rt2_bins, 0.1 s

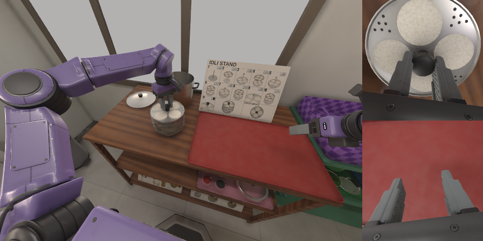R 491 -288 979, 56 12 -82, 20 -98 0, 54. L 543 222 929, 1 0 -100, -81 59 0, 30. Base. Head 17 45. Camera 129 24 1285, 68 21 -71, 29 -96 0

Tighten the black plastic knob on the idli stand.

0 128 128 128 128 128 128 110 128 129 128 128 128 86 252 128 128 128 128 128
